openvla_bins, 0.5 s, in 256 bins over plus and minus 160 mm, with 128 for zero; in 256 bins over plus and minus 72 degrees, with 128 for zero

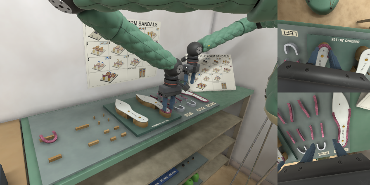R 319 -62 1021, -4 93 37, 79 -19 58, 58. L 149 76 814, -4 93 37, -87 15 -47, 34. Camera 441, 4 -93 -37

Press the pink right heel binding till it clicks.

128 128 127 128 128 128 135 127 142 133 128 128 128 78
